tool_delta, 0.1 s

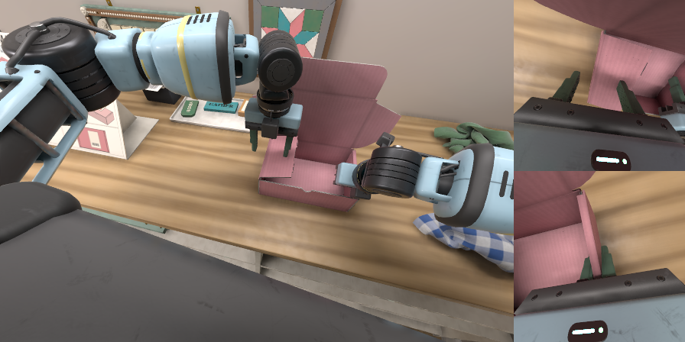R 246 445 287, 11 87 48, 97 0 -23, 9. L 34 362 331, -1 100 0, 97 1 -23, 68. Base. Head 18 54. Camera 468, 0 81 59, 100 0 0

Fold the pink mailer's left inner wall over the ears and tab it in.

R498499504500501501491 L501509521500504501498
